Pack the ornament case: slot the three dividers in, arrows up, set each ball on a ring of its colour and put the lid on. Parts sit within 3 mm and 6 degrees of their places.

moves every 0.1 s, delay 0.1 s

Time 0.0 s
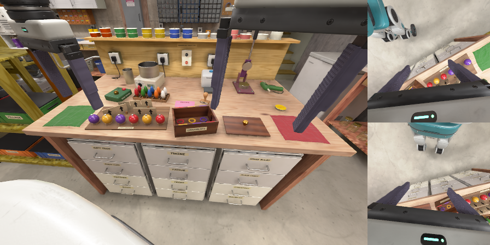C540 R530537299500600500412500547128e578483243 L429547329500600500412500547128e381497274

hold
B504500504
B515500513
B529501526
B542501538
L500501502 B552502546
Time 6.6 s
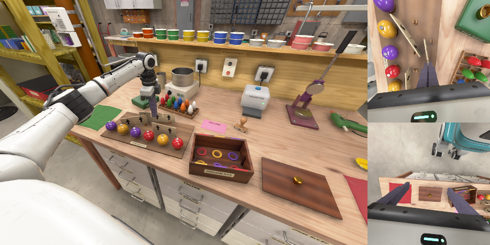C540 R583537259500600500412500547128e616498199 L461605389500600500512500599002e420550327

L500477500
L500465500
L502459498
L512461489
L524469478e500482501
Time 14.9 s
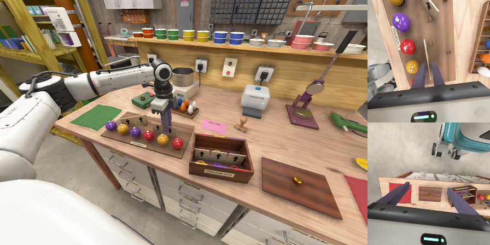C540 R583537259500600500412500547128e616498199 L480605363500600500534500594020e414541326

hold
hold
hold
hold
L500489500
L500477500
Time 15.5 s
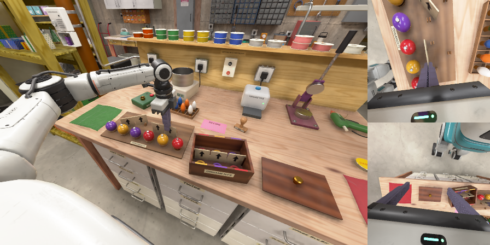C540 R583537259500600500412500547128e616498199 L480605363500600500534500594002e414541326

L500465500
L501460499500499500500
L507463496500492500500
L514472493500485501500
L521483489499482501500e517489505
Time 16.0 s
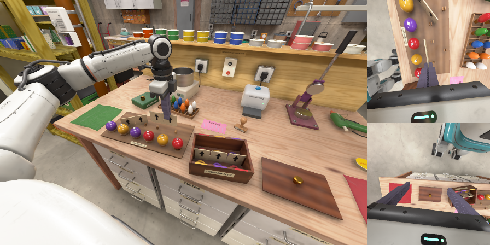C540 R583537259500600500412500547128e616498199 L482586362501600500526499597002e416535326

L526491486499482500500e518492505
L528496485500482500500e519496505
L529499484500481500500e518497504
L529500485500481499500
L529500485500482499500
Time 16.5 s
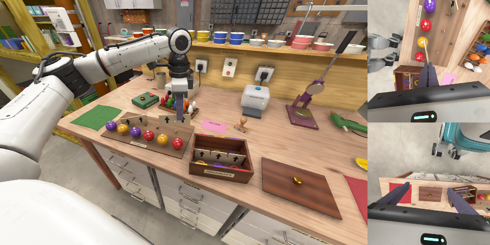C540 R583537259500600500412500547128e616498199 L496583354500600500491500600002e426531329

L529500484500482500500
L529500484500481500500
L528500485500481500500
L528500485500481499500
L528500485500481499500
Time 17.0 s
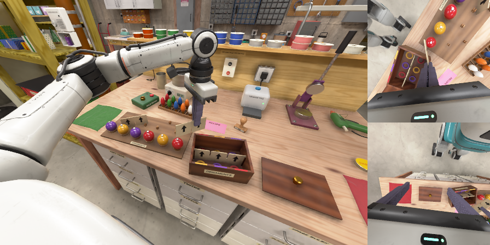C540 R583537259500600500412500547128e616498199 L512583345500600500457500590002e439531331

L529500485500482500500e526496499
L529500485500482500500e527495498
L529500484500481499500e525494497
L528500484500481499500e525496496
L528500485500482500500
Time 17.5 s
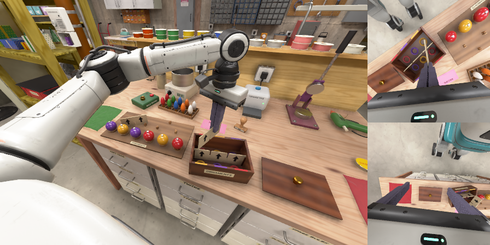C540 R583537259500600500412500547128e616498199 L528582337500600500428500570002e453528330

L528502485500482500500
L527505486500482499500
L520508489500484499500
L513509493500487499500
L506506497500493500500
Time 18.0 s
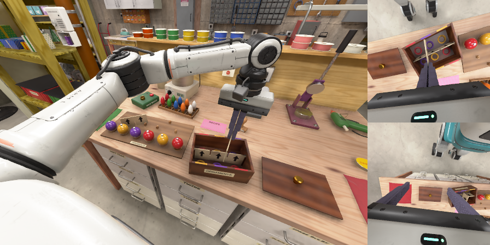C540 R583536259500600500411500547128e616498199 L541584330500600500410500543002e466528327

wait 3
L500500500
hold
hold
L500504500
L500507500500499500500
L499507501500495500500
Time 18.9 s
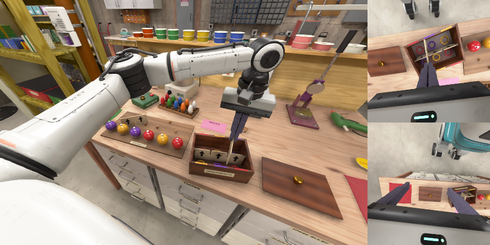C540 R583536259500600500412500547128e616498199 L542586329500600500408500540002e467529327

L499505501500490500500
L498506501500486500500
L497508501500484500500
L498513500499489500500
L499517500e498504501
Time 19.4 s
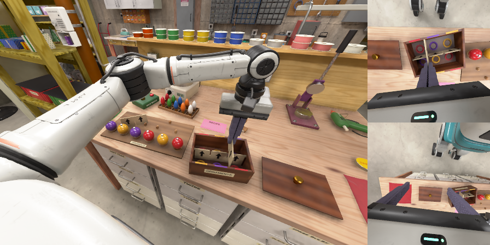C540 R583536259500600500412500547128e616498199 L541590330500600500402500521002e466531327

L500519500e498506501
L500520500
L500522500
L500522500
L500521500
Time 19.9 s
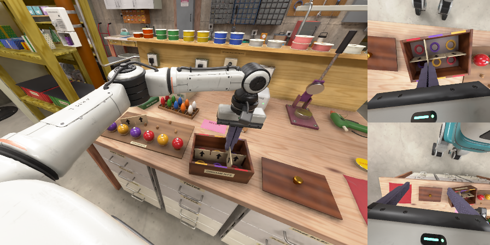C540 R583537259500600500412500547128e616498199 L541600330500600499402500518002e466536328

L500518500
hold
L500507500
hold
hold
L499504500500500500514
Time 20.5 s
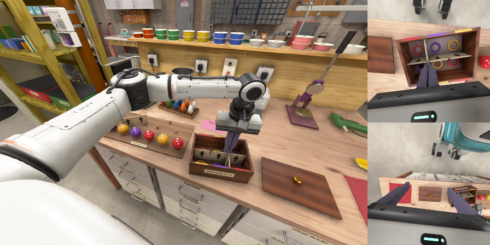C540 R583537259500600500412500547128e616498199 L541605330500600500402500518002e466539328

L499501500
L500500500
hold
hold
hold
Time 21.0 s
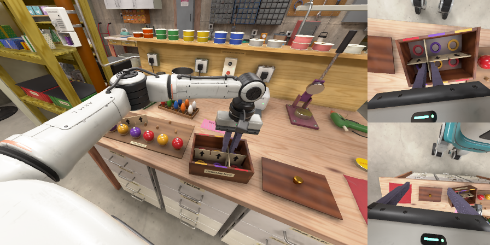C540 R583536259500600500412500547128e616498199 L541605330500600500402500517016e466538328

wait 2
L500482500500501500504
L497466501500503500500
L483464508500507500500e486479503
L468473516500511500500
L458484523500513500500
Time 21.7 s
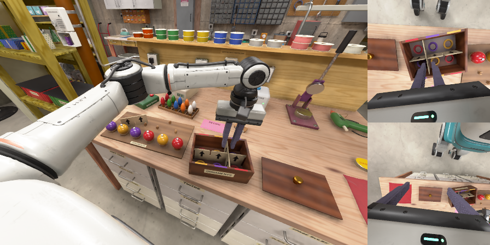C540 R583536259500600500412500547128e616498199 L538594331500600500403500523020e463532328

L454494524500514500500
L452499524500513501500
L452500524500513501500
L453501525500513500500e458500498
L452501525500513500500
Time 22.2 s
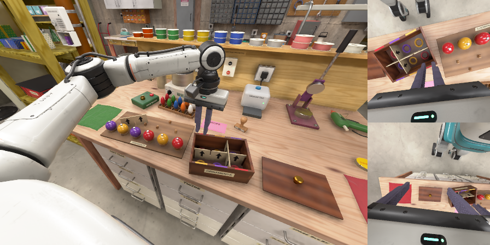C540 R583536259500600500411500547128e616498199 L513589344500600500411500546020e440532331

L452500524500513501500
L453500524500514501500
L453500525500514501500
L452500525500513501500
L453500524500513501500e473500490
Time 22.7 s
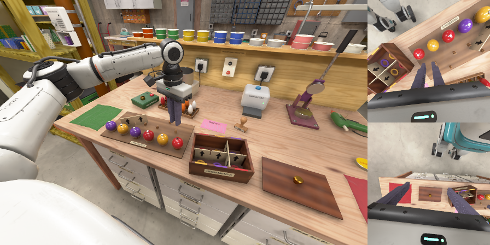C540 R583536259500600500412500547128e616498199 L487589357500600500426500567020e419534327

L453500524500513500500e474499489
L453500525500513500500e477499489
L453501525500513501500
L453502525501514501500
L454505523501514500500
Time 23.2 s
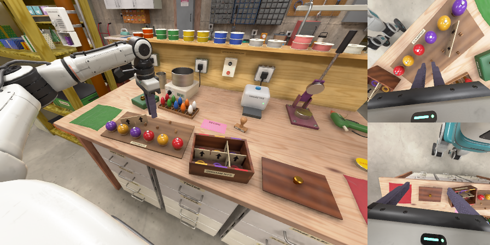C540 R583536259500600500412500547128e616498199 L461590371500600499444501583020e406534322

L460508520500513500500
L467511517500513501500
L479513512501509501500
L489512506501504500500
L496507502
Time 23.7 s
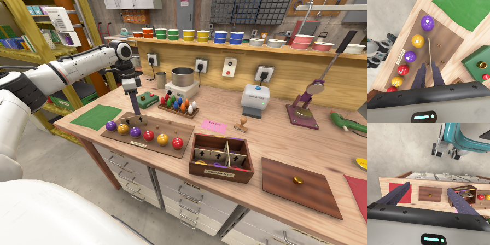C540 R583536259500600500412500547128e616498198 L442595381500600499465501594020e401536319

hold
L500500500
L500500500
hold
hold
L500511501500503500500
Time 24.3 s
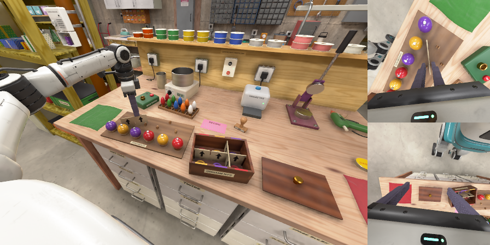C540 R583536259500600500412500547128e616498199 L441596381500600500466500594020e400537318

L499520501500505500500
L499520501
L500514501
L500507500
L500503500
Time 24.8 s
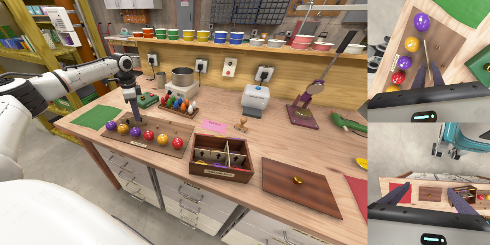C540 R583536259500600500412500547128e616498199 L440604382500600500470500595020e400539318

hold
hold
L501499500500500500480
hold
hold
hold
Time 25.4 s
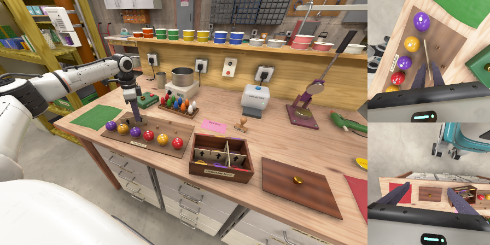C540 R583536259500600500412500547128e616498199 L440605382500600500470500595020e400540318

hold
hold
hold
hold
L500490500
L500477500e502490500
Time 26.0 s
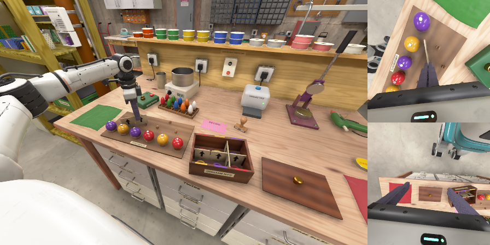C540 R583536259500600500412500547128e616498199 L440605382500600500470500595002e400540318

L500465500e503486502
L502459498e503486501
L513462492500495501500
L526469485499490501500
L537482479499489500500
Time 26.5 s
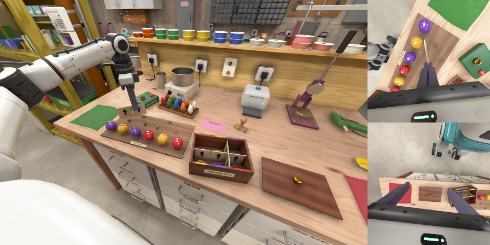C540 R583536259500600500412500547128e616498199 L443587380500600500467500594002e402534319

L543493475500489500500
L545499473500488500500
L546500473499488499500e515498508
L546501473499488499500e518497509
L546501474500488500500e521495509
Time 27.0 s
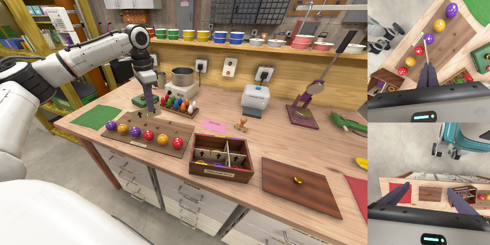C540 R583536259500600500411500547128e616498199 L465582367500600500447500585002e408532322

L546500474500488500500
L546499474499488499500
L545500474499488499500
L545501474500488499500
L546500474500488500500
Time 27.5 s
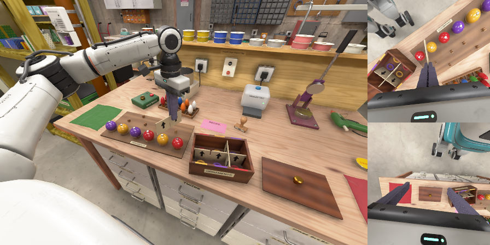C540 R583536259500600500412500547128e616498199 L490582353500600500430500571002e422530328

L546500473500488500500e537495506
L545500474500488499500e538494504
L544500475500488499500e537496502
L539503477500488499500e535497500
L533505481500489499500
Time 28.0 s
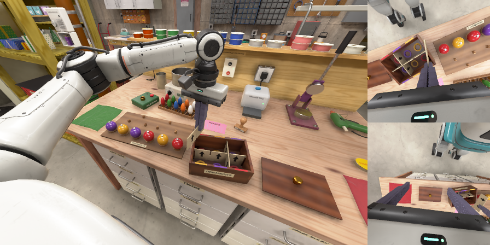C540 R583537259500600500411500547128e616498199 L515583339499600500415499553002e442529330

L522507488500491499500
L513508493500493500500
L505506497500496500500
hold
hold
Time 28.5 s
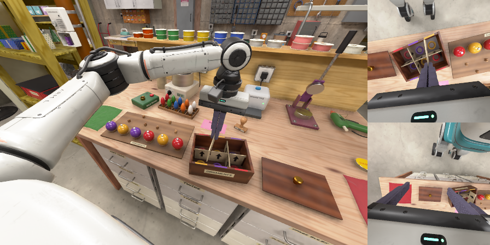C540 R583537259500600500412500547128e616498199 L526586332499600500408499540002e452529330

hold
L500500500
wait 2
L500503500
L500506500500499500500
L499507500500495500500
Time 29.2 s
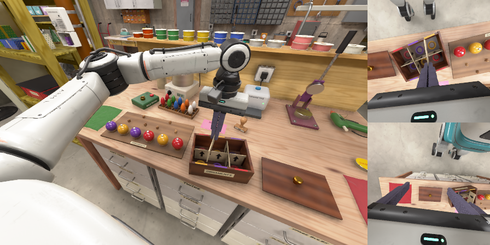C540 R583537259500600500412500547128e616498199 L526587332500600500408500540002e452529330

L498506500500490500500
L498506500500486500500
L498508501500485500500
L498513501500490500500
L499517500
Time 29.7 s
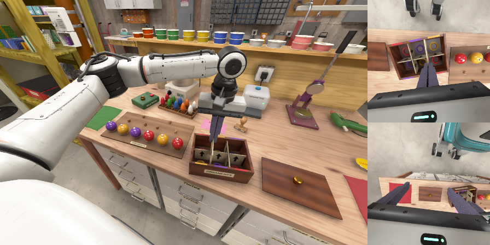C540 R583537259500600500412500547128e616498199 L525591333500600500402500520002e451531330

L500519500
L500521500
L500522500e498506500
Re500501500 L500522500
Re501498501 L500520500e498509501
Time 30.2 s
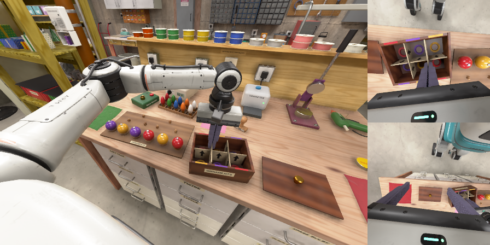C540 R583535259500600500411500547128e616497199 L525599333500600500402500518002e450534331

L499517500
L499512500
L500507500500500500500
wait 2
L500504500500500500514
L500501500
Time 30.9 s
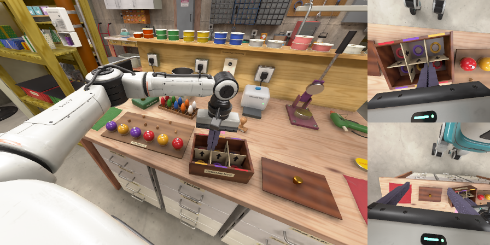C540 R583537259500600500412500547128e616499199 L525605333500600500402500518002e450538331

L500500500
hold
hold
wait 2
L500483500500500500512
L497467501
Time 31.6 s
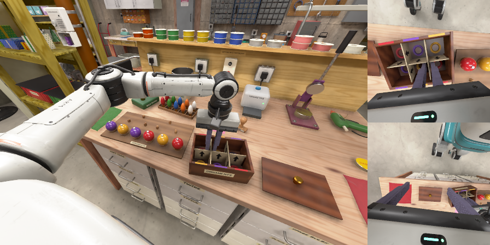C540 R583536259500600500412500547128e616499199 L525605333500600500402500518016e450538331

L484465506
L468473510
L458484514
L453494516e457497497
L453503516e455499494
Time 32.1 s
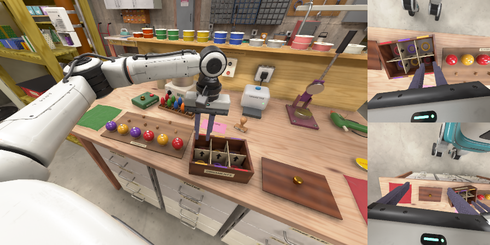C540 R583537259500600500412500547128e616499199 L513590337500600500402500518028e439532331

L456510515e461504493
L466518512
L477524508
L488523504
L497517501
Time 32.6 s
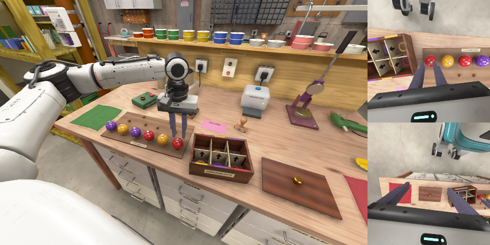C540 R583537259500600500411500547128e616499199 L493597344500600500402500518028e419535327

L500509500
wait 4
L500500500500500500480
hold
hold
hold
